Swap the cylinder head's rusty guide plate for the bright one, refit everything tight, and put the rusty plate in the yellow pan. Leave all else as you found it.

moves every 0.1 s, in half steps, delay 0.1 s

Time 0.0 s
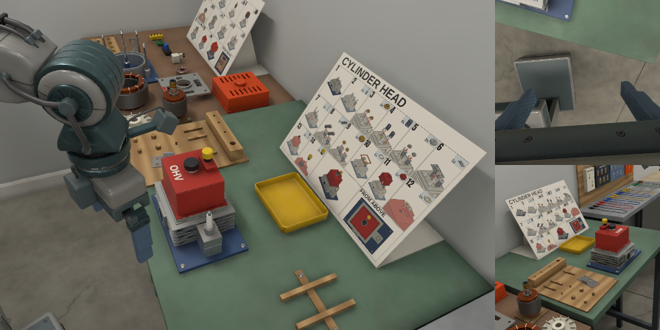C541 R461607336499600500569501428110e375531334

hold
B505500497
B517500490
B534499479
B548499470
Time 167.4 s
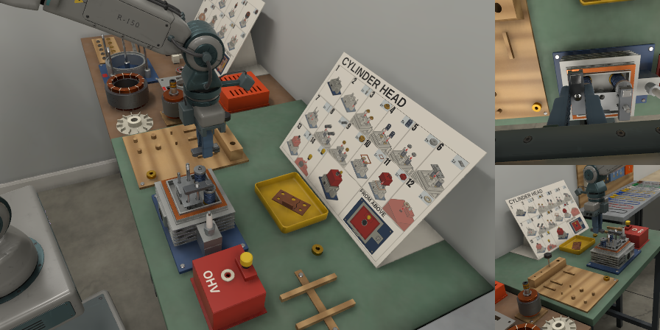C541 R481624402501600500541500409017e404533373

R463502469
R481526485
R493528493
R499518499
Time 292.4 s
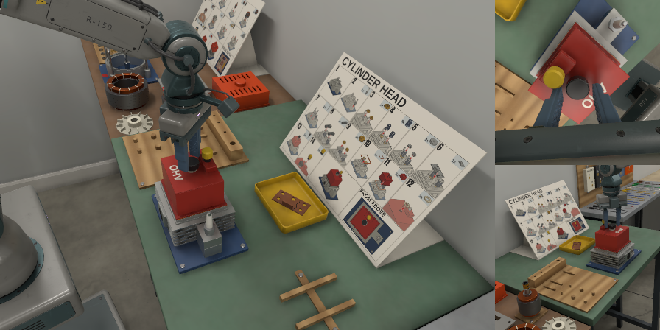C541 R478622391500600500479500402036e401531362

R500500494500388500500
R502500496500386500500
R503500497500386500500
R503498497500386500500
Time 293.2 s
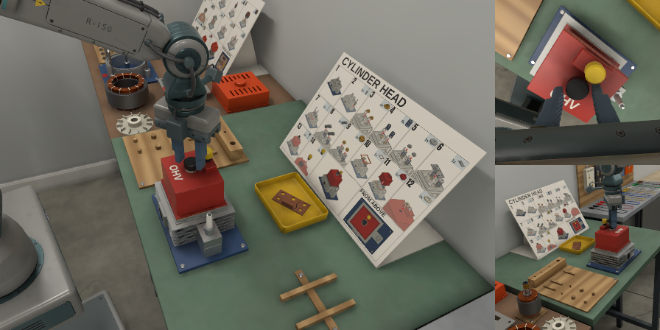C541 R478622390500600501593501462036e402531361

hold
R497498500501546501479
R496498501501590501500
R496500504500612500500
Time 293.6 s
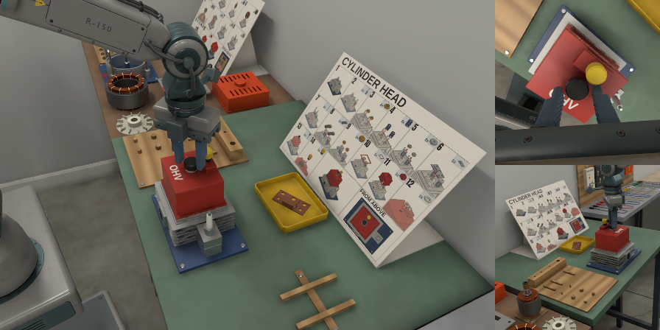C541 R478622390500600500584500446029e401531361

R496500504500612500500
R497500506500614500500
R497500506500614500500
R497500506501614501500
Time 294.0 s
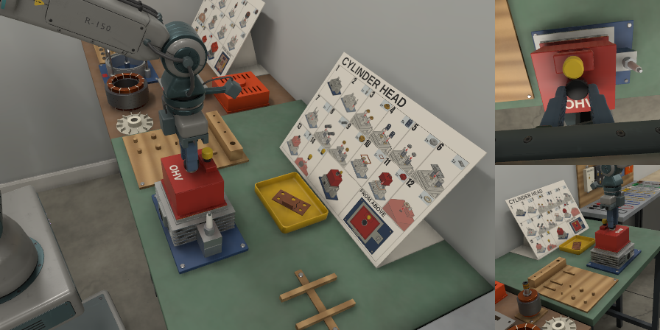C541 R478622390500600500520500402028e401531362

R500500506501606501500
R498498504501570501500
R500498503500522500510
R499498501500462500508
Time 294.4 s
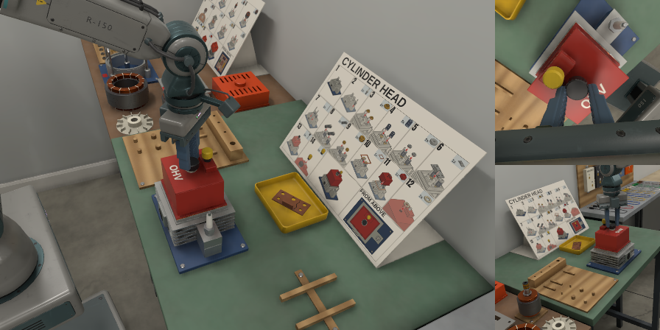C541 R478622391499600500461499408028e401531362

R499498499500414500500
R499500496500390500500
R500502494500386500500
R502500496500386500500
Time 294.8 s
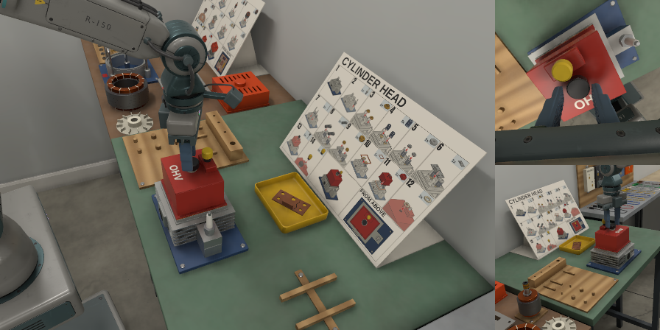C541 R478622391500600500518500402036e401530362

R502500496500386500500
R503500497500386500500
R503500497500394500500
R504500499500430500500
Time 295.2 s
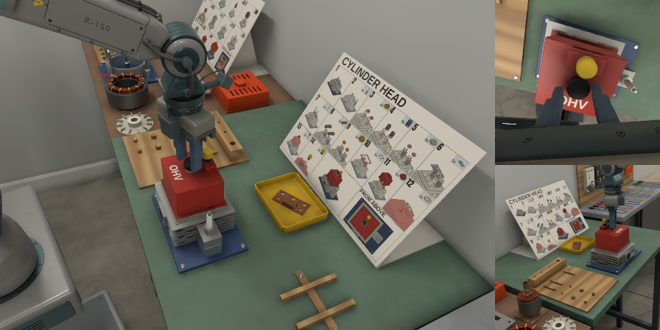C541 R478622390500600500583500444036e401531361

R501500499500478500479
R497500500500540500500
R496500501500586500500
R494500503500610500500
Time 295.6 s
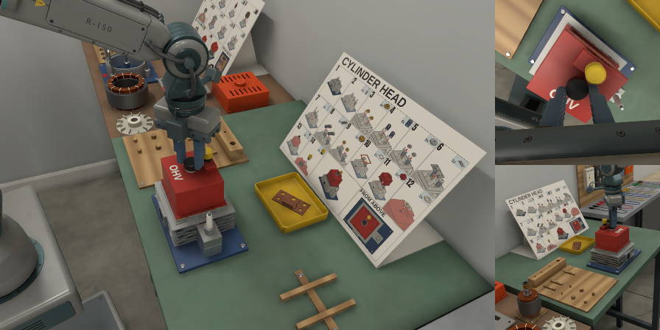C541 R478622390500600500584500446028e401531361

R496500504500614500500
R496500504500616500500
R497500506501616501500
R497500506501616501500
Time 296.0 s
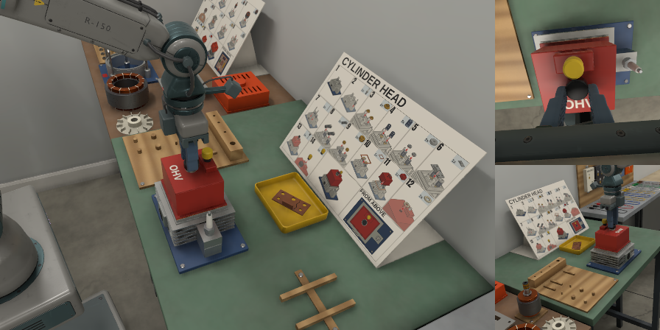C541 R478622390500600500520500402028e401531362

R497500506501608501500
R498500504501570501500
R497500503501522501510
R497500500501462501508
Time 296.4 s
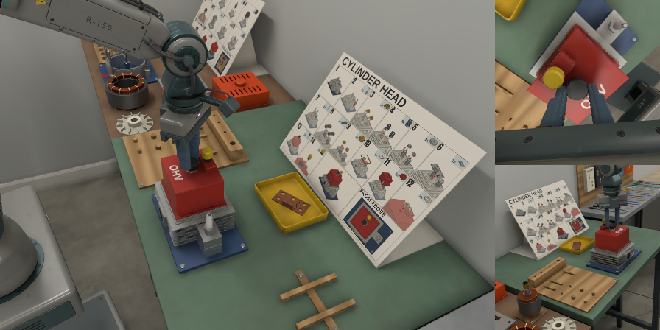C541 R478622391500600500462499408028e401531362

R497500500500416500500
R500498497500392500500
R502500496500388500500
R503500494500386500500
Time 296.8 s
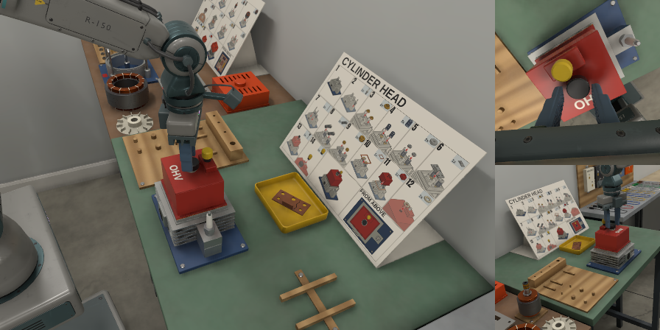C541 R478622391500600500518500402036e401531362

R502500496500386500500
R503500497500386500500
R503500497500394500500
R501500499500430500500
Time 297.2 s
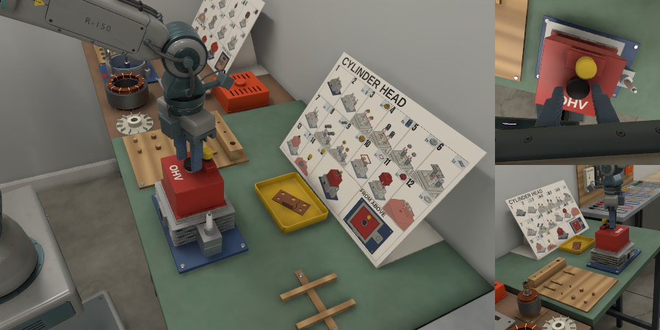C541 R478622390500600500583501444036e402531362

R500500500500478500479
R499500501500538500500
R496500501500586500500
R496500504500610500500
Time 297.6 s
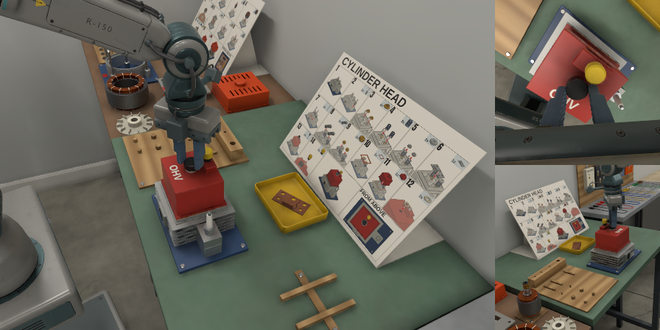C541 R478622390500600500584500446028e401531361

R496500504500616500500
R496500504500616500500
R497500506500616500500
R497500506500614500500
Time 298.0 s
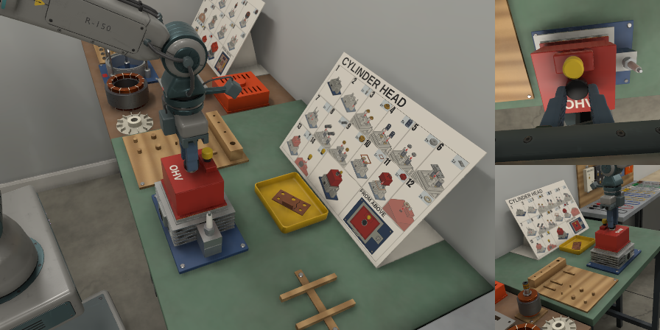C541 R478622390500600500521500402028e401531362

R498500507501608501500
R498500504501572501500
R498498504501524501510
R499498501500462500508
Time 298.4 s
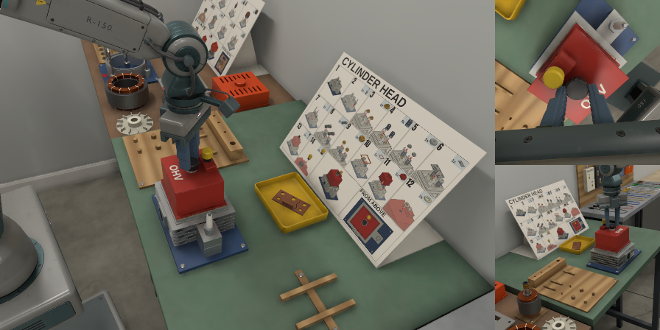C541 R478622391500600500462500408028e401531362

R499500499500416500500
R500500494500392500500
R500500494500386500500
R502500496500386500500
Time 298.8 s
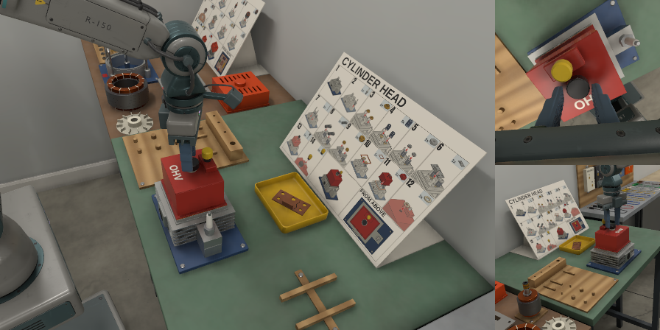C541 R478622391500600500518500402036e401531362

R502500496500386500500
R503500497500386500500
R503500497500394500500
R501500499500430500500
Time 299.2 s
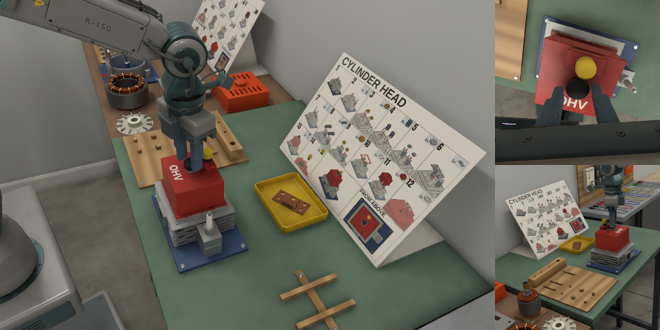C541 R478622390500600500583500444036e401531361

R501500499500478500479
R499500501500540500500
R497500503500586500500
R496500504500608500500
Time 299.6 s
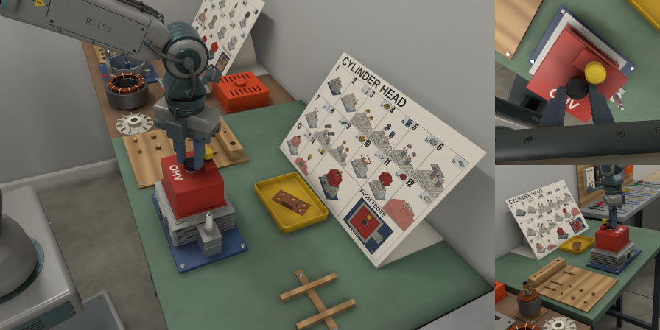C541 R478622390500600500584500445028e401531361

R496500504500614500500
R497500506500616500500
R497500506500616500500
R498500507501614501500
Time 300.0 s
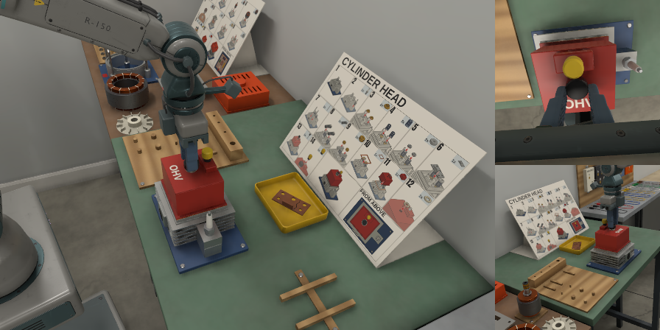C541 R478622390500600500520500402028e401531362

R500500506501608501500
R498500504500572500500
R500500503500524500510
R499500501500462500508
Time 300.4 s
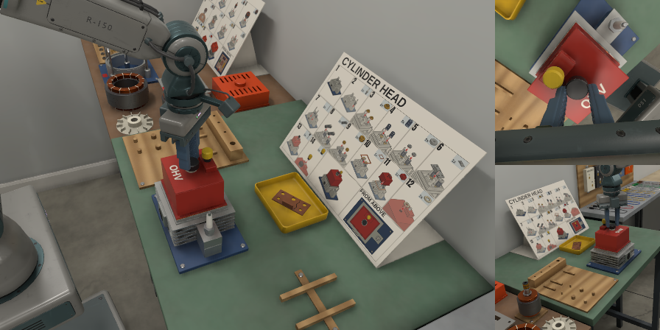C541 R478622391500600499461499408028e401531362

R499500499500414500500
R499500496500390500500
R500498494500386500500
R502500496500386500500
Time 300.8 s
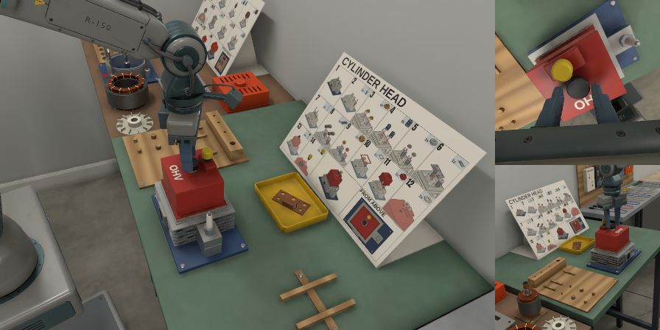C541 R478622391500600500518500402036e401530362

R502500496500386500500
R503500497500386500500
R504500496500394500500
R503500497500430500500
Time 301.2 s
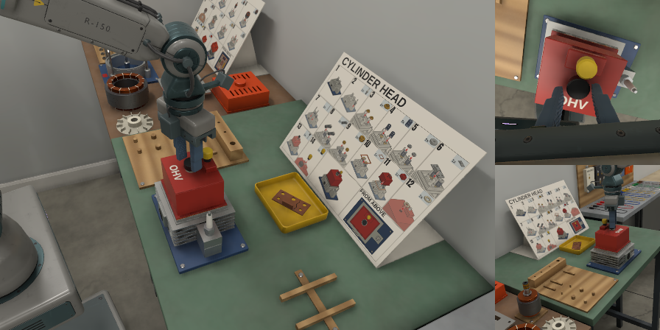C541 R478622390500600501583500444036e401531361

hold
hold
hold
R499500501499538499479
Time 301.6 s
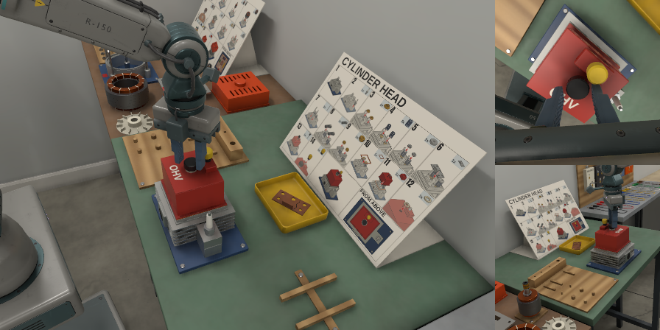C541 R478622390500600501593501463036e402531361

R499500501499568499500
R499500501500558500500
hold
hold
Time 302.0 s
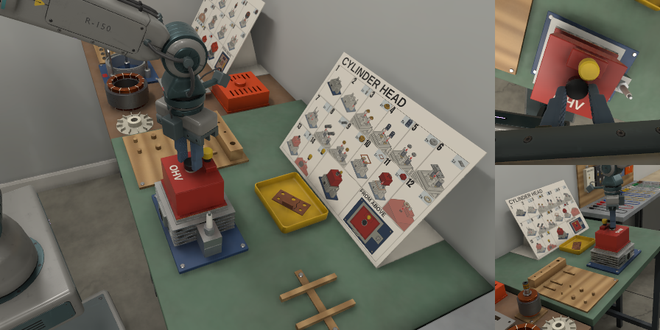C541 R478622390500600500576500435028e401531361

hold
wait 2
R499500501500524500500
R497500503500548500500
R500500500500498500500
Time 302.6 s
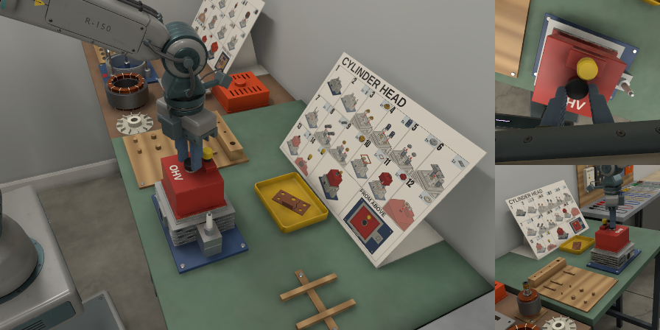C541 R478622390500600500569500427028e401531362

hold
hold
hold
hold
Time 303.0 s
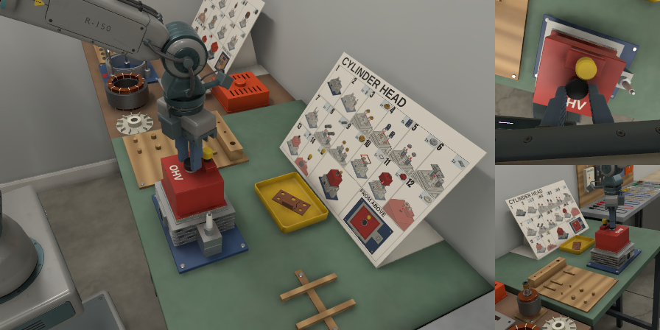C541 R478622390500600500573500431028e401531362

R499500501500544500500
R497500503500582500500
R497500503500570500500
R499500501501532499500
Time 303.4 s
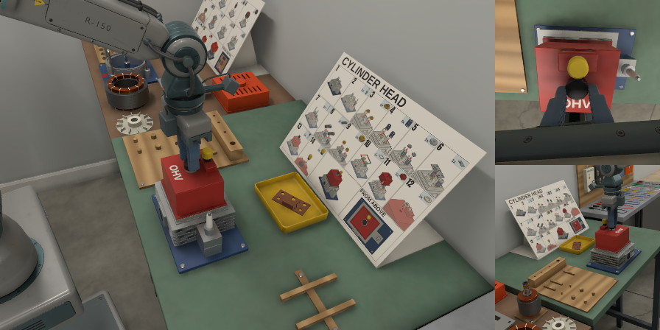C541 R478622390500600499543499410028e401531362

hold
hold
R500500500501504501510
R500500500501502501508
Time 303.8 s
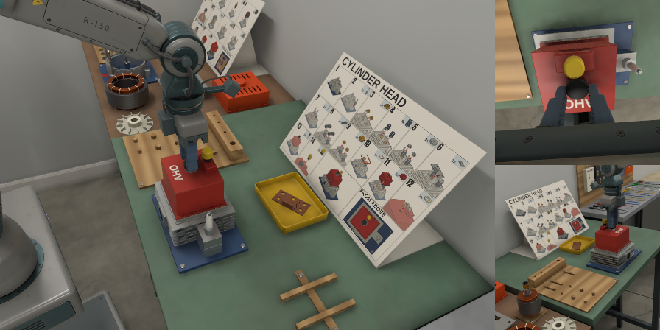C541 R478622390501600500541500409038e401530362

R500496500
R500482500
R499464499
R494442497
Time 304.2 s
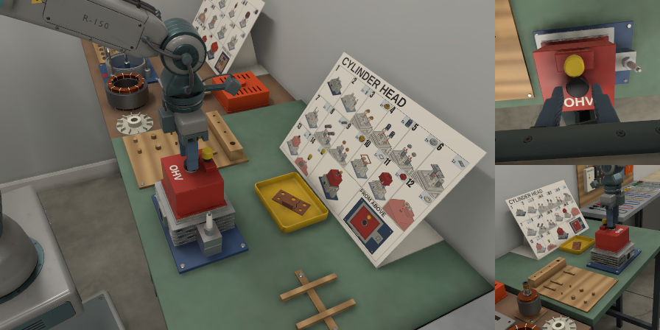C541 R478619390500600500540500408036e400530361

R487424495500500500540
R467420485500500500540
R447424476500498500540
R437436471500498500537
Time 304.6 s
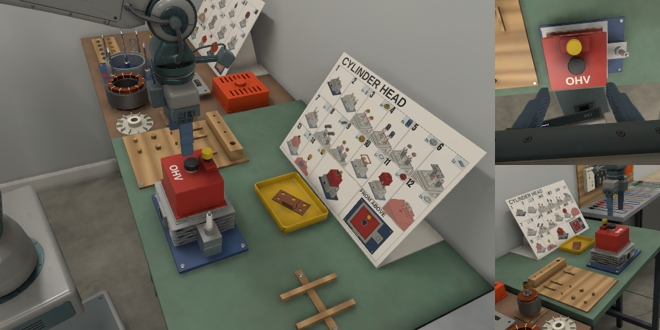C541 R472604387501600500540500409082e390529356

R443448474
R457464480
R471476486
R486490494
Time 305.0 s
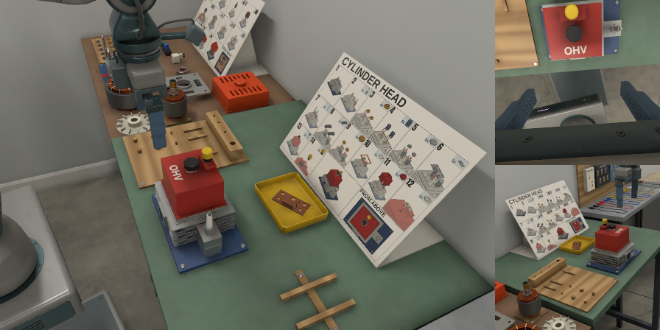C541 R462595383501600500541500409110e380529351

hold
hold
hold
R500498500
hold
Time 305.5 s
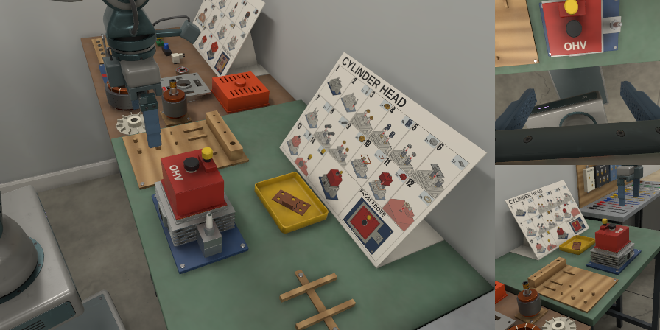C541 R462595383500600500541500409110e380530351

hold
hold
hold
hold
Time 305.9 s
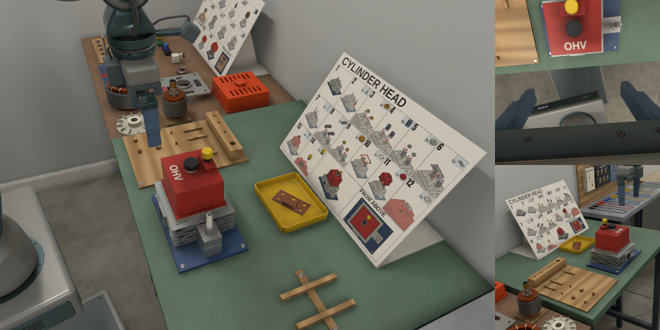C541 R462595383500600500541500409110e380530351

hold
hold
hold
hold
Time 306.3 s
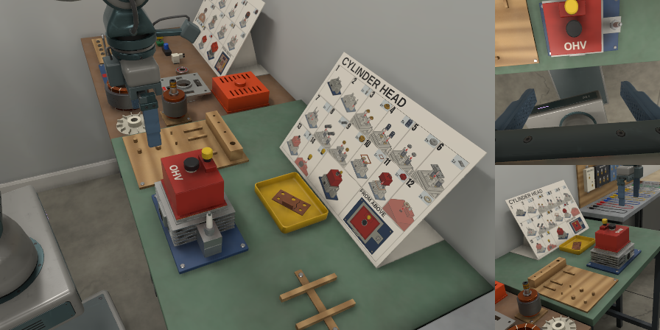C541 R462595383500600500541500409110e380530351

done
